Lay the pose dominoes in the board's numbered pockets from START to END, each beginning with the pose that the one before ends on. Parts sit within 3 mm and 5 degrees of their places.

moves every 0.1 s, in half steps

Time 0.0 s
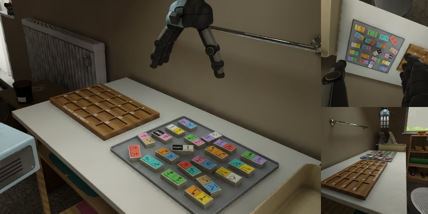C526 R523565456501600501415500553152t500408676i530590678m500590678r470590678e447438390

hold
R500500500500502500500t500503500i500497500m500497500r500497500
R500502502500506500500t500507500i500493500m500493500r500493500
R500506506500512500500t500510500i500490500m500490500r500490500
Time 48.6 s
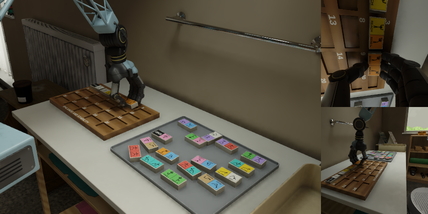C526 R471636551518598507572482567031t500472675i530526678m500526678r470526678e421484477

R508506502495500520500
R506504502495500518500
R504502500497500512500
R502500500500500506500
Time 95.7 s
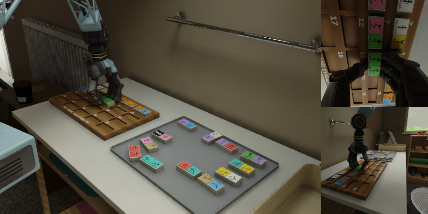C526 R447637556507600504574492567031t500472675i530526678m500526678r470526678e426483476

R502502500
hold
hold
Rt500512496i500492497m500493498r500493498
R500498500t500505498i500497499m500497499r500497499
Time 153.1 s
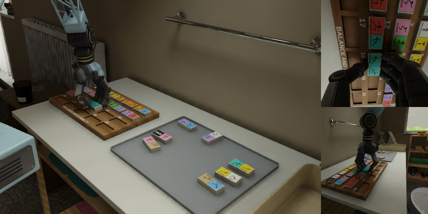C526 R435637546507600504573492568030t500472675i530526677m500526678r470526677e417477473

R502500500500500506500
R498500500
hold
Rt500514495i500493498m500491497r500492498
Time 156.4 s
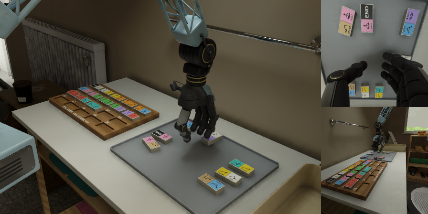C526 R535629471503600503574495568039t500468675i530530678m500530678r470530678e478468425

R604508423e555524447
R604514423e556532451
R602518423e554536453
R591518432e550536458
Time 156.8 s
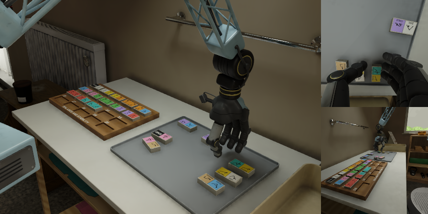C526 R555632456503600503574496568039t500468675i530530678m500530678r470530678e490474413

R575518446e542532466
R550514462e527524479
R527512477e517518489
R514506491e508508496
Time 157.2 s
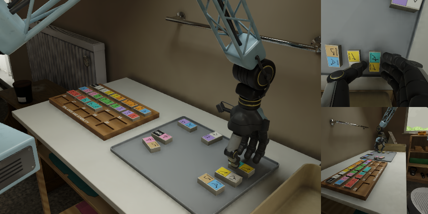C526 R567635447503600503574496568039t500468675i530530678m500530678r470530678e497480408

R506502496e504504500
Re500502502
R498500500498502500500
hold
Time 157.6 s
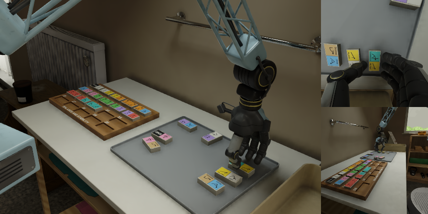C526 R567636446504600502574496567039t500468675i530530678m500530678r470530678e497480408

R500500502500500500500
hold
hold
R500508502
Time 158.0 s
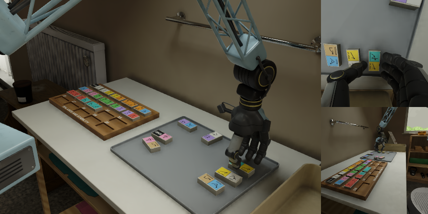C526 R567636446504600502574496567039t500468675i530530678m500530678r470530678e497480408

R500518502500498500500
R500524500
R500522500
R498514500
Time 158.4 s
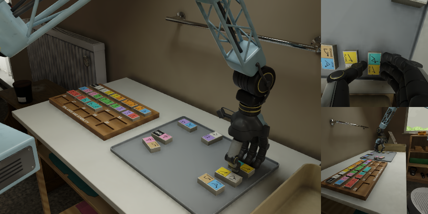C526 R567640447503600502573496568039t500468675i530530678m500530678r470530678e499483409

R498508500
hold
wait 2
Rt500502500i500498500m500497500r500498500
Rt500504500i500496500m500495500r500496500
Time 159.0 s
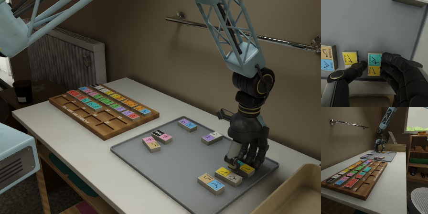C526 R567641447504600502573496568039t500468675i530530678m500530678r470530678e499484409

Rm500495500
Rt500504500i500496500r500496500
Rt500502500i500499500m500499500r500499500
Rt500509497i500496499m500495498r500496499
Rt500516495i500493498m500491497r500493498
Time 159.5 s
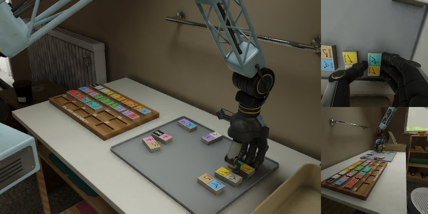C526 R567641447504600502573496568032t500471675i530527678m500526678r470527678e499484409

Rt500518494i500492498m500490497r500492498
R500492500t500518494i500490497m500489497r500490497
R500474500
R498460502
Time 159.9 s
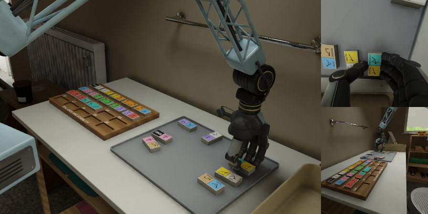C526 R567638447504600502573496568031t500472675i530526678m500526678r470526678e498482409

R492456506
R475462517
R450468536500500498500
R425476552
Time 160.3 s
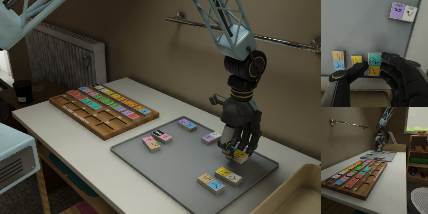C526 R560630452505600503573495568030t500472675i530526678m500526678r470526678e492475410

R407484564500500496500
R401492567
R398496571500498498500
R398498573500498498500
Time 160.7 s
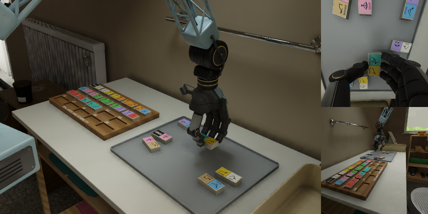C526 R539628467507600503573493568030t500472675i530526678m500526678r470526678e480468420

R396500571500500496500
R398500571502500496500
R398500571502500498500
R400500569500500498500
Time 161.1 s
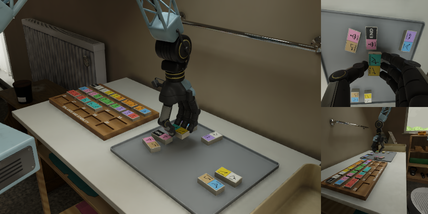C526 R519629481509599504573490568030t500472675i530526678m500526678r470526678e467464432

R396500571500500496500
R396500571502500496500e431490553
R398500571502500496500e432494549
R400500569
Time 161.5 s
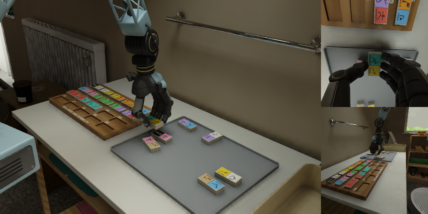C526 R498629496512599505573487568030t500472675i530526678m500526678r470526678e451462444

R398500571500500496500
R398500571
R398504571502498496500
R400506571502498496500
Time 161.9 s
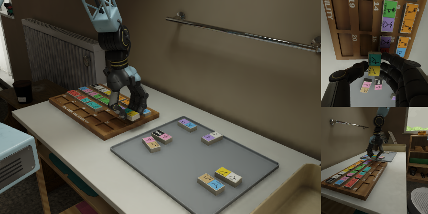C526 R473629514515599506572485568030t500472675i530526678m500526678r470526678e434463455

R398508571502500496500
R405510565502500496500
R419510556
R440508543500500498500
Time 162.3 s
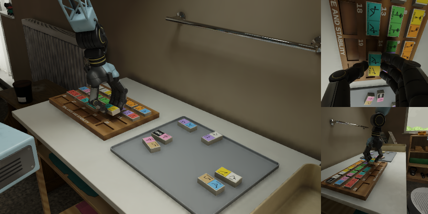C526 R454631527517598507571482568030t500472675i530526678m500526678r470526678e417466463

R461506528500500498500
R477504515
R492502506502500500500
hold
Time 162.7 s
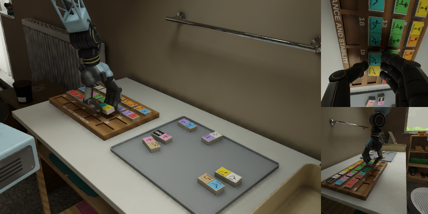C526 R450632530518598507571482568030t500472675i530526678m500526678r470526678e412468466

hold
hold
R500502500
R500506500
R500510500
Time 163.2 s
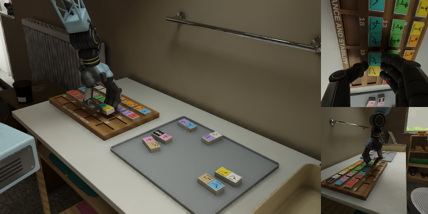C526 R449633530518598508571482568030t500472675i530526678m500526678r470526678e412468466

R500512500
R500512500
R500510500
R500508500
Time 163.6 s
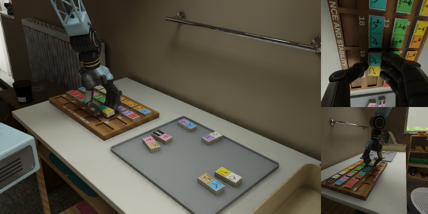C526 R449635530518598508571482568030t500472675i530526678m500526678r470526678e412470468

R496506500
R492504502
R496504502498500508500
R504504502495498518500
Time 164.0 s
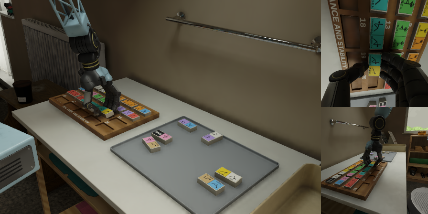C526 R449636530516598507572483568030t500472675i530526678m500526678r470526678e414471468

R508506500495498522500
R506506500495500518500
R502504500498500510500
hold
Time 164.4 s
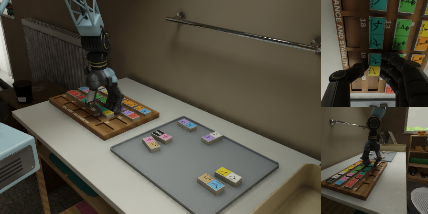C526 R450637531505600504573494568030t500472675i530526678m500526678r470526678e427472467

hold
Rt500513496i500493498m500492498r500493498
R500500500t500504499i500498500m500497500r500498500
Rt500499500i500501500m500501500r500501500
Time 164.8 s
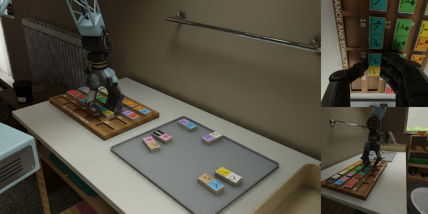C526 R450637531504600504573494568031t500472675i530527678m500527678r470527678e428472466

hold
Rt500499500i500501500
Rt500499500m500501500r500501500
Rt500498500i500502500m500502500r500502500
Rt500498500
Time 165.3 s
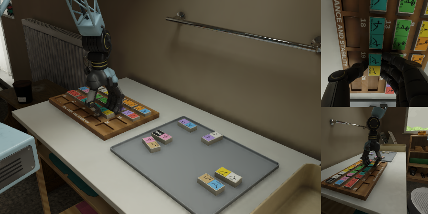C526 R450637531504600504573494568035t500470675i530529678m500529678r470529678e428472466

Rt500497500
hold
R500498500
R500488498
R500478498
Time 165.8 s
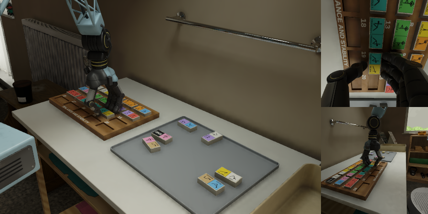C526 R450636530504600504573494568038t500468675i530530678m500530678r470530678e428471466

R506474494
R515476487t500499501m500501500
R536478468
R557482449498498500500r500501500
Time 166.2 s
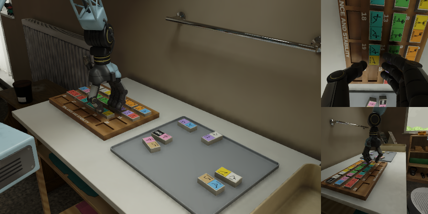C526 R455631525505600504573494569040t500467676i530530678m500531678r470530678e429467461

R577488432
R588492422
R590496418
R590498418
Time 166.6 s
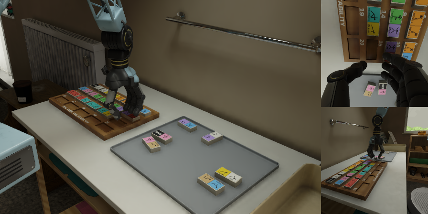C526 R473629509505600504572494569040t500467676i530530678m500531678r470531678e440463452

R590500420
R592500418
R592500418
R592500418
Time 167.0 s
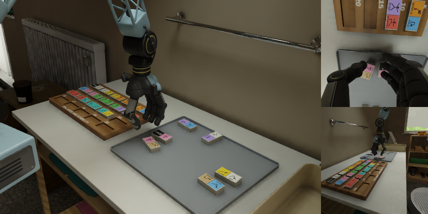C526 R491629493505600503572494569040t500467676i530530678m500531678r470531678e453461442

R590498420500498500500e565500441
R590498420
R592500418
R590500420
